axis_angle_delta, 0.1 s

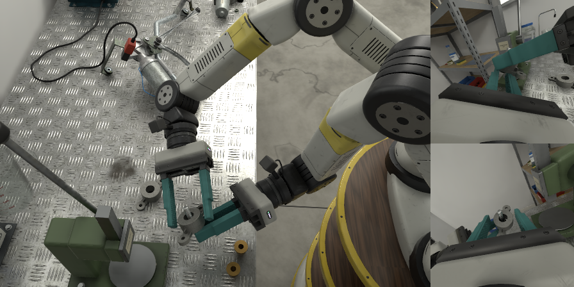R 625 101 159, -19 95 -23, 94 11 -33, 64. L 607 114 130, 86 49 -14, 38 -79 -48, 18. Camera 544 435 848, 5 -60 -80, -100 -7 -2

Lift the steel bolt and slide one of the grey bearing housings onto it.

right position: 0.2 -0.7 0.2; rotation: -0.78 -0.26 0.56 0.1
left position: 0.0 0.0 0.0; rotation: 0.09 -1.00 0.03 0.1; gripper: 0.0
